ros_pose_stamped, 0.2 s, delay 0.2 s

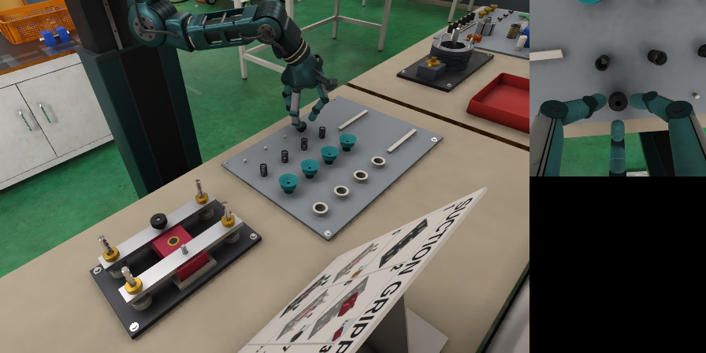R 343 168 899, 0 0 -100, -65 -76 0, 35, tips 0 -26 152, 22 13 152, -22 13 152. Base. Camera 791 -424 1350, -53 53 -66, 74 67 -6
pose: {position: {x: 0.3428, y: 0.1681, z: 0.8992}, orientation: {x: 0.939, y: -0.344, z: -0.001, w: 0.002}}
gripper: {position: 0.0348}
thumb: {thumb_x: 0.0000, thumb_y: -0.0256, thumb_z: 0.1525}
index: {index_x: 0.0223, index_y: 0.0129, index_z: 0.1522}
middle: {middle_x: -0.0222, middle_y: 0.0128, middle_z: 0.1523}
base: {forward: 0.0000, left: 0.0000, turn_left: 0.000}

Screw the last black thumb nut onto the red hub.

pose: {position: {x: 0.3436, y: 0.1676, z: 0.8791}, orientation: {x: 0.939, y: -0.345, z: 0.000, w: 0.002}}
gripper: {position: 0.0346}
index: {index_x: 0.0221, index_y: 0.0121, index_z: 0.1521}
middle: {middle_x: -0.0219, middle_y: 0.0129, middle_z: 0.1517}
base: {forward: -0.0001, left: 0.0000, turn_left: 0.000}
